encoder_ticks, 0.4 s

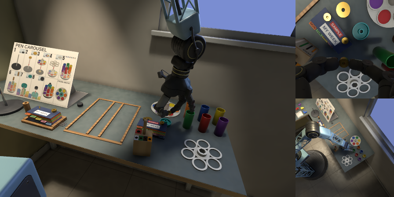R joints 22 41 -18 111 35 31 -13, 579 -356 921, 10 4 -99, 59 -80 3, 17, tips 0 -23 158, 30 110 168, 0 17 160, -30 111 168. Torso joints 580. Camera 55 -239 1268, 88 -4 -48, 1 -100 9
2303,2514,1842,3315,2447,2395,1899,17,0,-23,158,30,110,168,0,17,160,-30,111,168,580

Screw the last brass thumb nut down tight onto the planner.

2280,2490,1893,3351,2389,2376,1800,2,0,-22,157,30,111,168,0,15,159,-30,111,168,580
